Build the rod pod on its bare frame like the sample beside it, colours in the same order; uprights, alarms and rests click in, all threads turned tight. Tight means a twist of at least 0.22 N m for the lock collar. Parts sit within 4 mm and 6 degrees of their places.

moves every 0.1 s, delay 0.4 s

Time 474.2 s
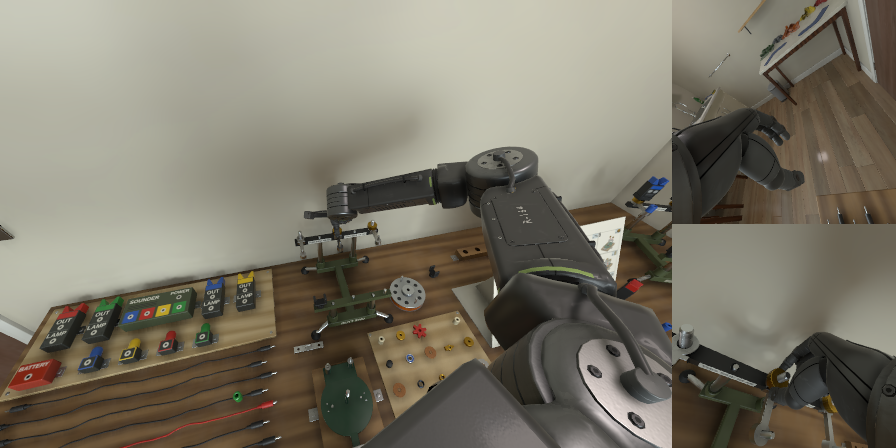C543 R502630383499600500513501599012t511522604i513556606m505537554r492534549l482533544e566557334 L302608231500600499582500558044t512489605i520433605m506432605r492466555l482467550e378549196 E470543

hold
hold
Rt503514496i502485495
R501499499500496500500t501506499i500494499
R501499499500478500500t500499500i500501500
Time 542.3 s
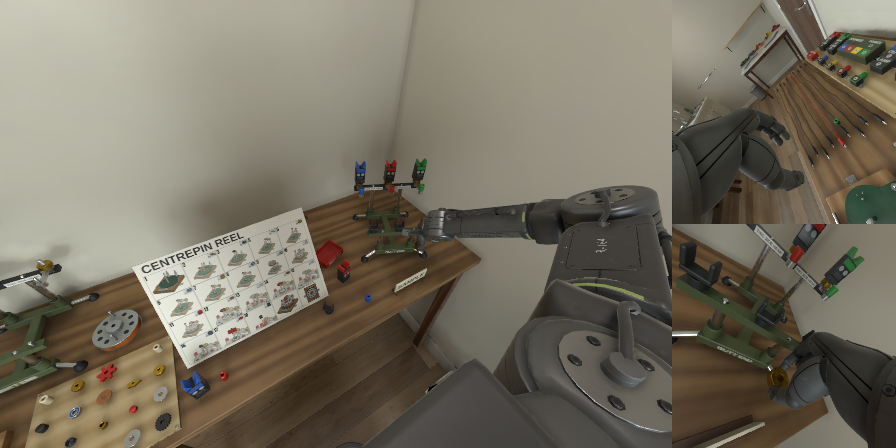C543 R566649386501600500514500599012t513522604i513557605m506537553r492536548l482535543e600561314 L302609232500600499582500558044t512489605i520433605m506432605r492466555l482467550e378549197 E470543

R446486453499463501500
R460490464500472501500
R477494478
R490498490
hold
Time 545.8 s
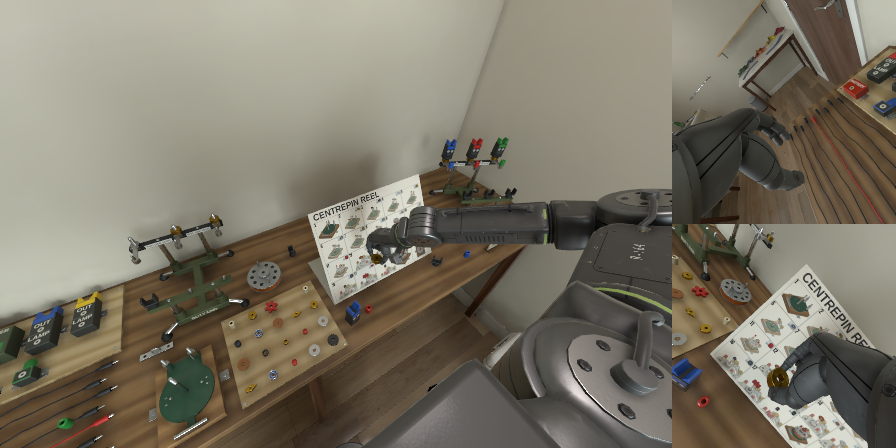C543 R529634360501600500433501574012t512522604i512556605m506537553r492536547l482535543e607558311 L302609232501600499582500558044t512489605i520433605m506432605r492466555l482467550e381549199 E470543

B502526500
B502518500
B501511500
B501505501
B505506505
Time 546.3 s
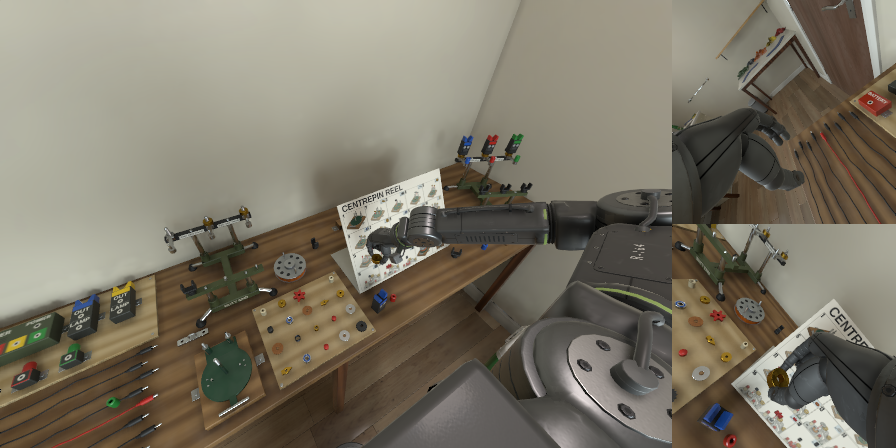C543 R530634360501600500433501574012t512522604i512556605m506537553r492536547l482535543e606558310 L302610232501600499582500558044t512489605i520433605m506432605r492466555l482467550e380549198 E470543

B513513511
B522524518
B529533525
B535541531
B539546535
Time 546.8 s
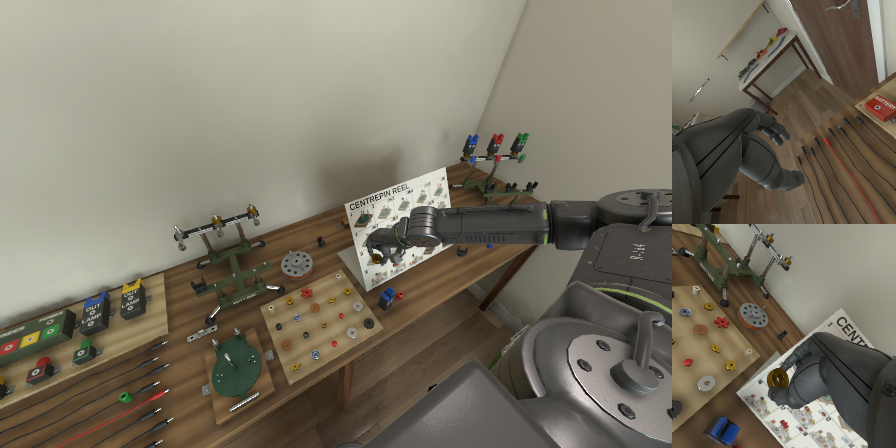C543 R529634360500600500433500574013t512522604i512556605m506537553r492536547l482535543e604558309 L301608232500600499582501558044t512489605i520433605m506432605r492466555l482467550e377549198 E470543

B543550537
B544552539
B544552539
B542550538
B540546535
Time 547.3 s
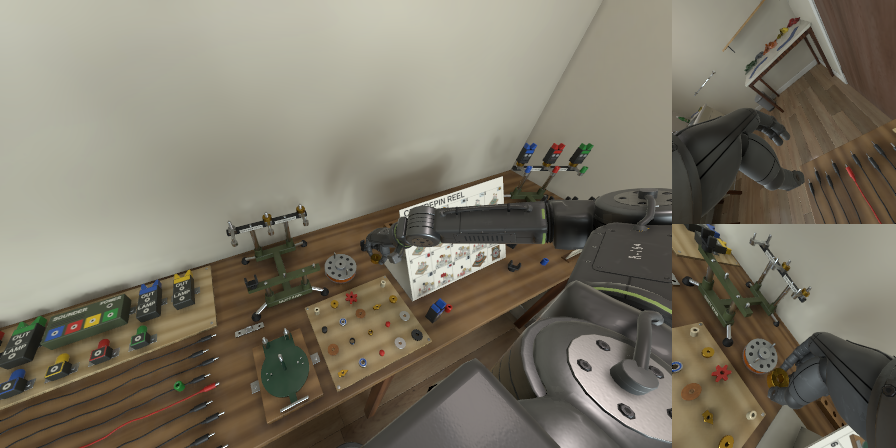C543 R529634360501600500433501574013t512522604i512556605m506537553r492536547l482535543e609558307 L301610232501600499582500558044t512489605i520433605m506432605r492466555l482467550e381549199 E470543

B535541531
B529533526
B522525519
B514516512
B506507505
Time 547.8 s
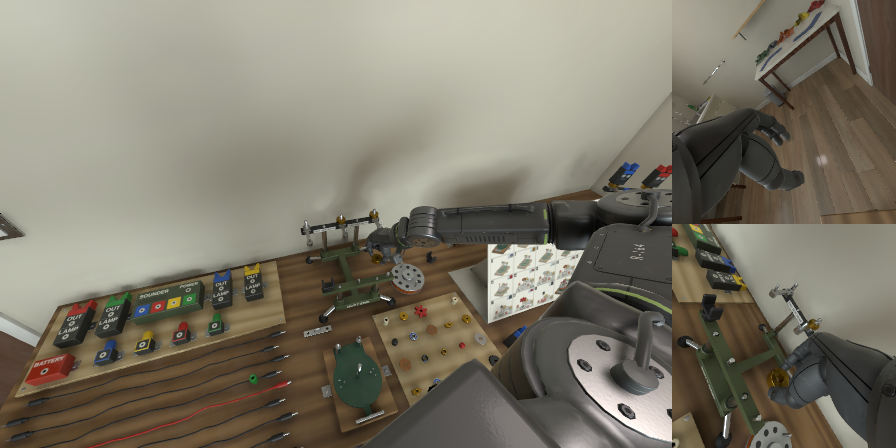C543 R530634359501600500433501574013t512522604i512556605m506537553r492536547l482535543e609558307 L302610231501600499582500558044t512489605i520433605m506432605r492466555l482467550e382549198 E470543

hold
hold
hold
hold
hold
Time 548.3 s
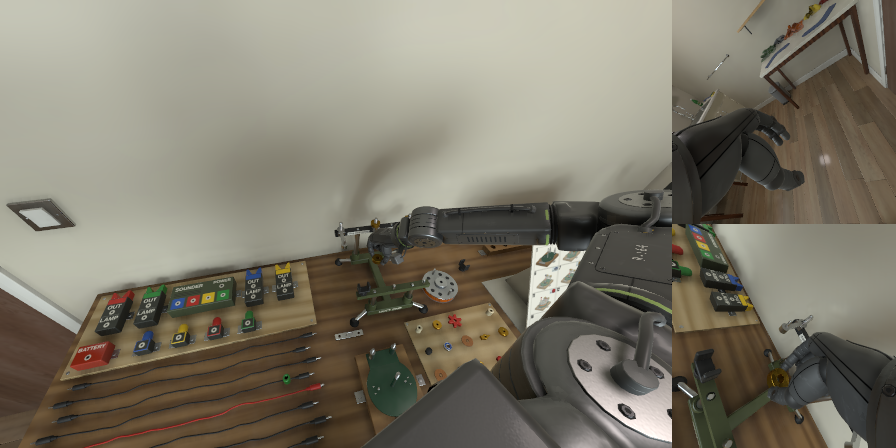C543 R530634359501600500433501574013t512522604i512556605m506537553r492536547l482535543e606558308 L303610231501600499582500558044t512489605i520433605m506432605r492466555l482467550e380548196 E470543

hold
hold
hold
hold
hold
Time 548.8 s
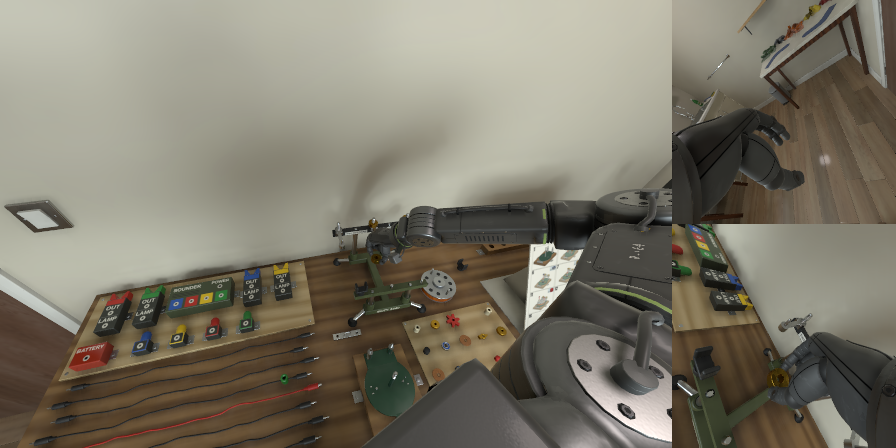C543 R529634360501600500433501574013t512522604i512556605m506537553r492536547l482535543e604558309 L302609232501600499582500558044t512489605i520433605m506432605r492466555l482467550e378549197 E470543

hold
R493495508500493500500
R484489517499486500500
R474482529499476500500
R466478537499470501500
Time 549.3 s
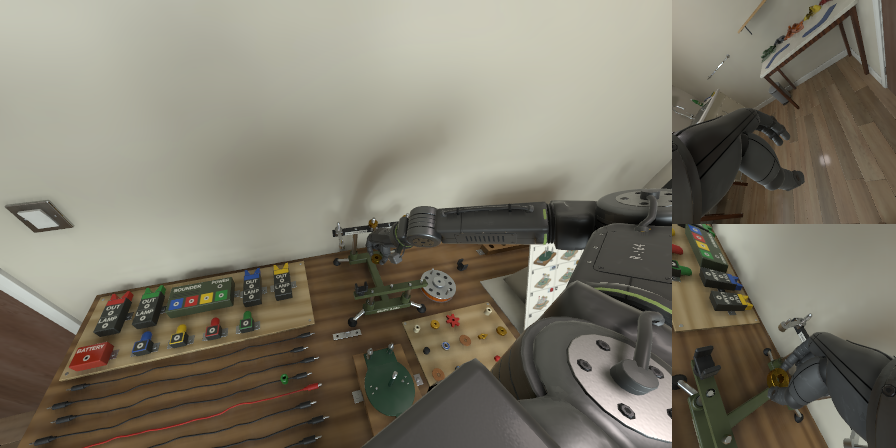C543 R529634360501600500433501574013t512522604i512556605m506537553r492536547l482535543e604558309 L302609232500600499582500558044t512489605i520433605m506432605r492466555l482467550e378549197 E470543

R460474543499466501500
R458473545499464502500
R458473544499464502500
R461477539499466503500
R469487529499474503500
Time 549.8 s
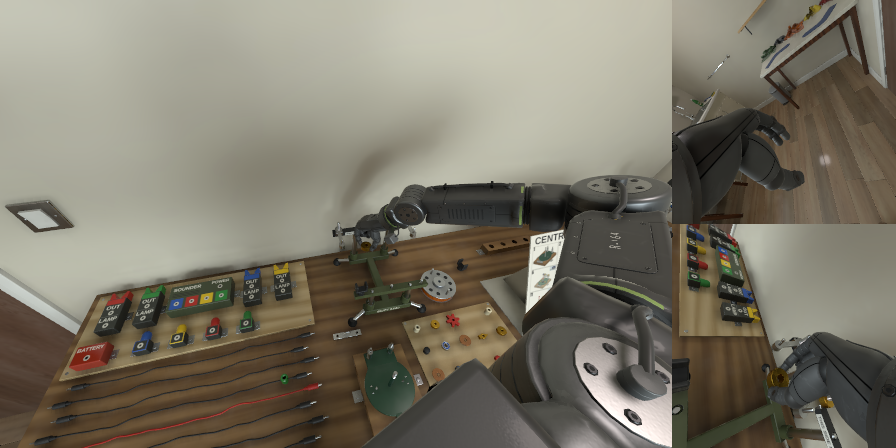C543 R521629369502600498416502554013t512522604i512556605m506537553r492536547l482535543e598558316 L302609232500600499582500558044t512489605i520433605m506432605r492466555l482467550e378549197 E470543

R479497519500482502500
R490502510
hold
hold
hold
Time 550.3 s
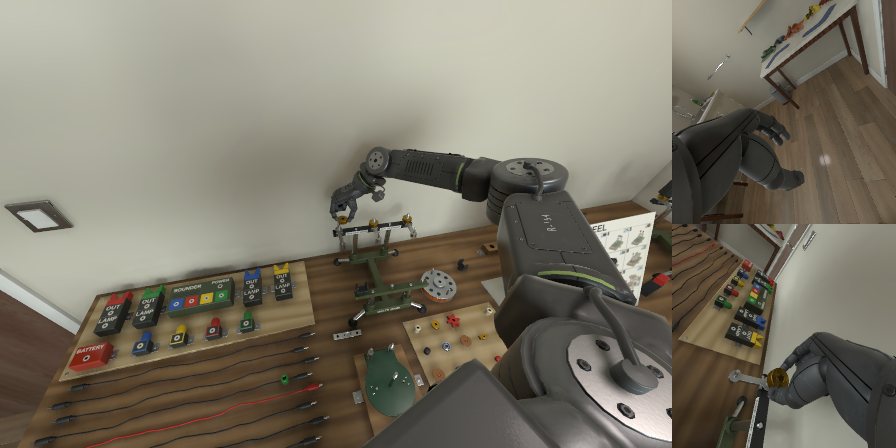C543 R505621385500600496401501512012t512522604i512556605m506537553r492536547l482535543e576559330 L302609231500600499582500558044t512489605i520433605m506432605r492466555l482467550e379549197 E470543

hold
hold
hold
hold
R501501498
R501502498
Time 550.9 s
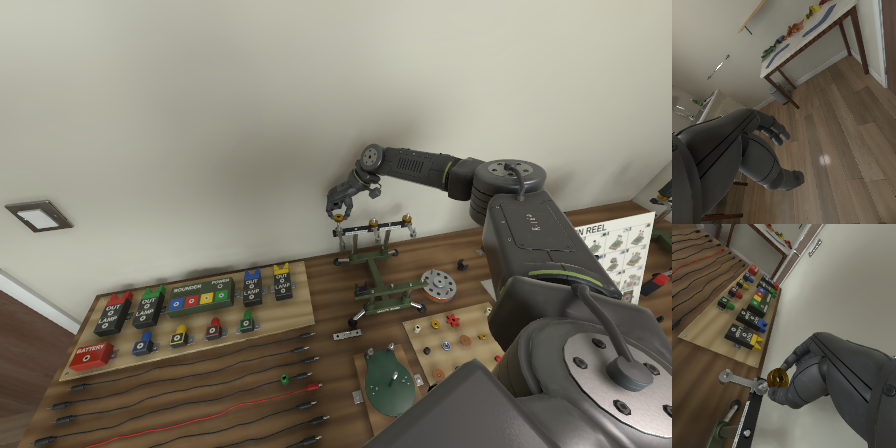C543 R503622387500600497400500506012t512522604i512556605m506537553r492536547l482535543e570561332 L302609231500600499582500558044t512489605i520433605m506432605r492466555l482467550e378549197 E470543

R501504498
R502505499
R502505499
R501506499
R501506499
R501506499
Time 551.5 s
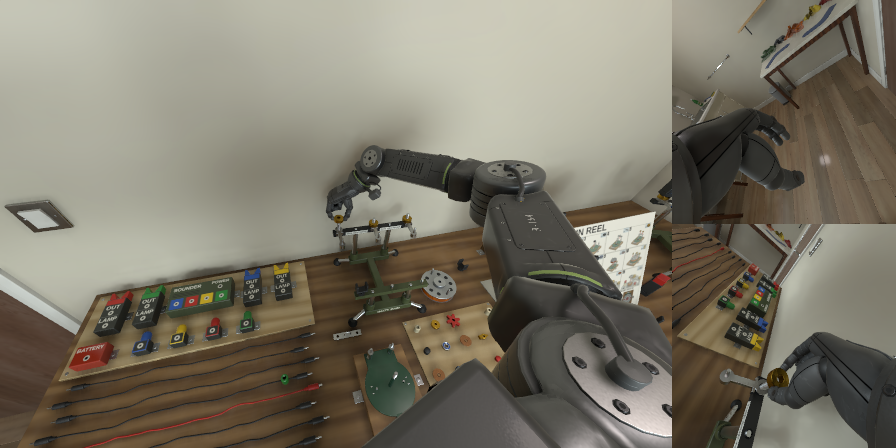C543 R503623387500600497400500506012t512522604i512556605m506537553r492536547l482535543e570561332 L302609231500600499582500558044t512489605i520433605m506432605r492466555l482467550e378549197 E470543

R501506499
R501506499e495501502
R501506499e494501503
R501506499
R501506499
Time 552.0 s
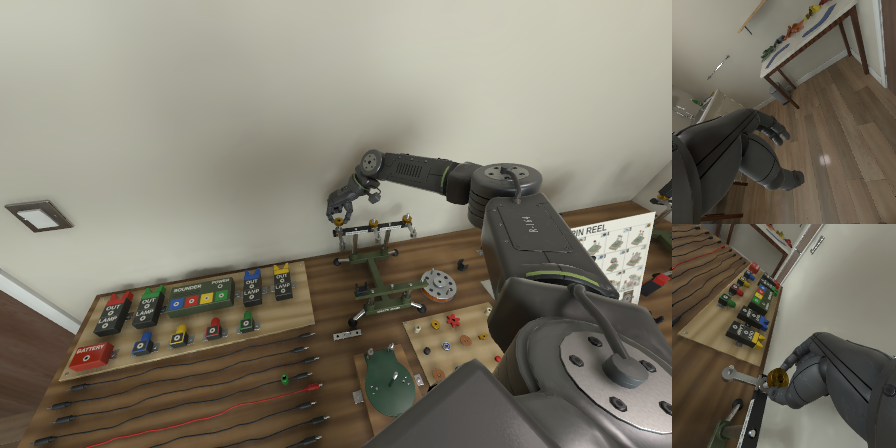C543 R503625387500600497400500506012t512522604i512556605m506537553r492536547l482535543e570563332 L302609231500600499582500558044t512489605i520433605m506432605r492466555l482467550e378549197 E470543

R501506499
R501506499
R501506499
hold
hold
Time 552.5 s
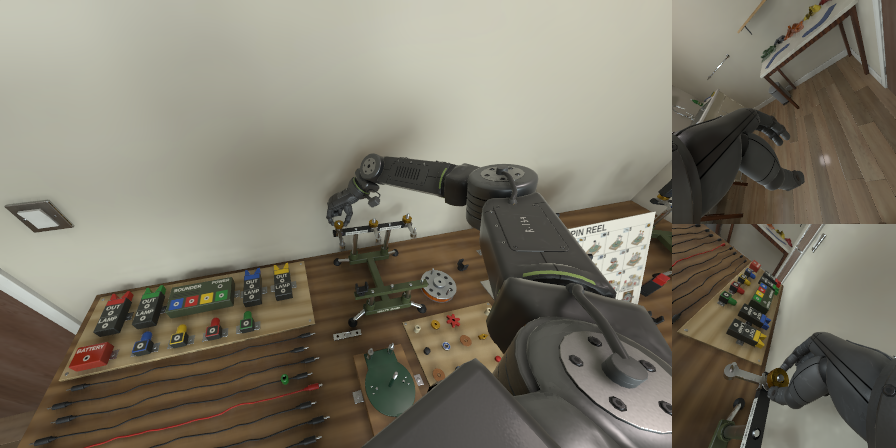C543 R503628387500600497400500506012t512522604i512556605m506537553r492536547l482535543e569563332 L302609231500600499582500558044t512489605i520433605m506432605r492466555l482467550e378549197 E470543

hold
R501501500499520499500t503517495i503485495
R502501500499540498500t503518495i503484495
R502500499500553498500e517472497
R502500498501554499500
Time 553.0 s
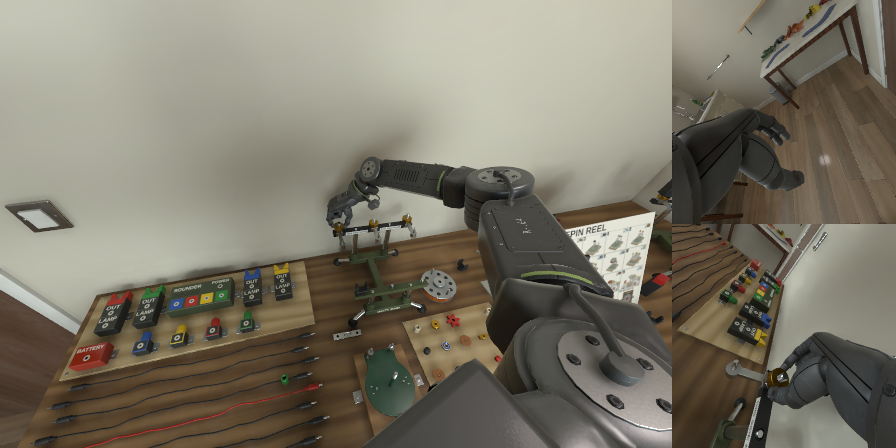C543 R503630387500600497400500506012t512522604i512556605m506537553r492536547l482535543e569564333 L302609231500600499582500558044t512489605i520433605m506432605r492466555l482467550e378549197 E470543

R501500498501552500500e503477501
R501501498500550500500
R501500499500554499500
R501500500501560499500
R501500501501564498500e471502511
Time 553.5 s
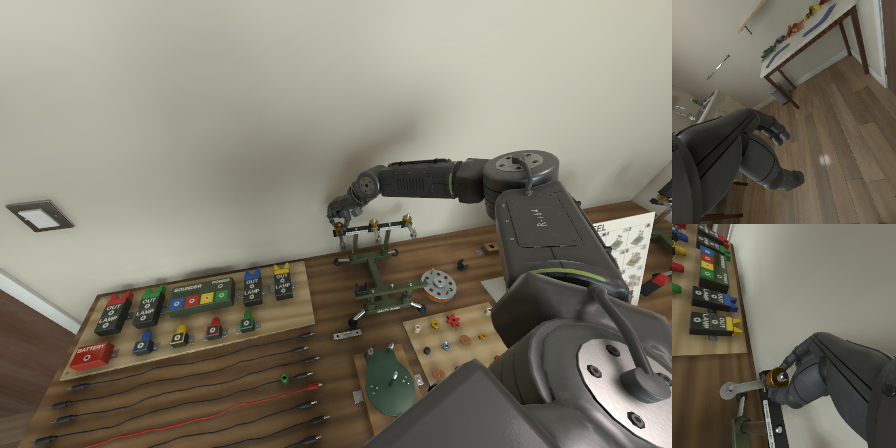C543 R504630388502600496419504559012t512522604i514556605m506537553r492536547l482535543e574557332 L302609231501600499582500558044t512489605i520433605m506432605r492466555l482467550e378549197 E470543

R501500501502567498500
R501500501501567497500e450500513 Le500500502
R501500500500566497500e443496512 Le500501502
R501500499500550497500t504518494
R501500499500530498500
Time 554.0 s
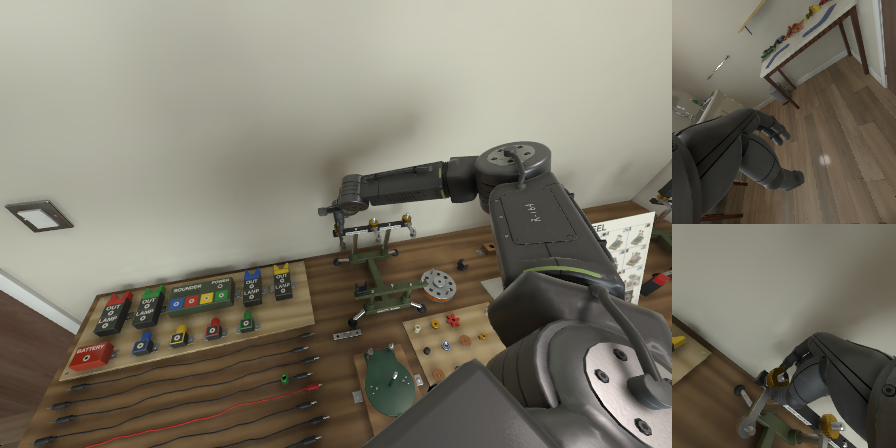C543 R503630387500600495486505599012t512522604i514556605m506537553r492536547l482535543e570554333 L302609231500600499582500558044t512489605i520433605m506432605r492466555l482467550e378549197 E470543

hold
hold
Rt506518494
R501500499
Rt503511497i501490497
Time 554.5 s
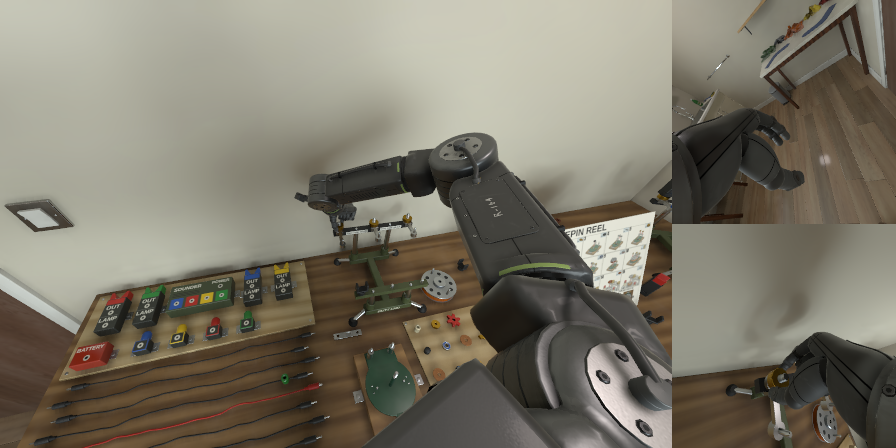C543 R504630388500600497554503584012t512522604i514556605m506537553r492536547l482535543e554553337 L302609231501600499582500558044t512489605i520433605m506432605r492466555l482467550e379549197 E470543

Rt499502500i500498500
R501500499500491500500t499499500i500501500e502497500
R501500500500472501500t499499500i500501500
R502500499500452502500t500498500i500501500
R502500499499439503500t500498500i500502500
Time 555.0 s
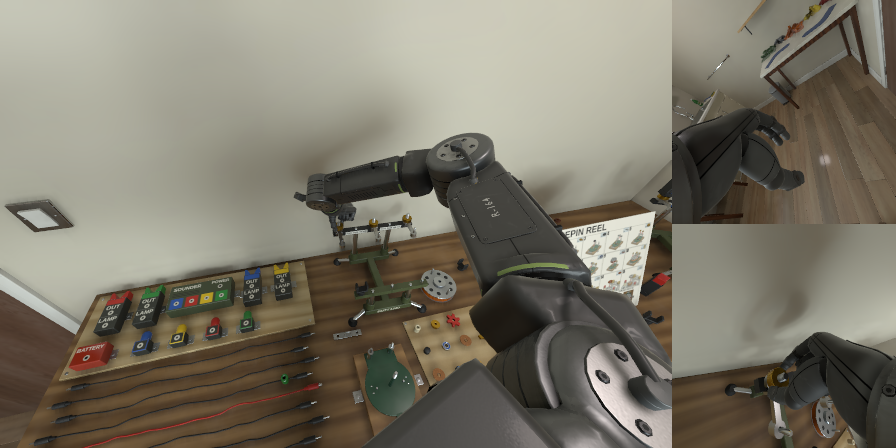C543 R504630387500600496555503583013t513522604i513557605m506537553r492536547l482535543e552553337 L302609231501600499582500558044t512489605i520433605m506432605r492466555l482467550e378549197 E470543

R503499498500434503500t500497500i500503500
R503499499500433503500t500497500i500502500m500500502r500500501l500500501
R502499499500435503500m500500505l501498502
R501499500500439503500t501499500i500501500r500499505l501498503e521508493
R501498501501444504500m500500505r500499503l500499505
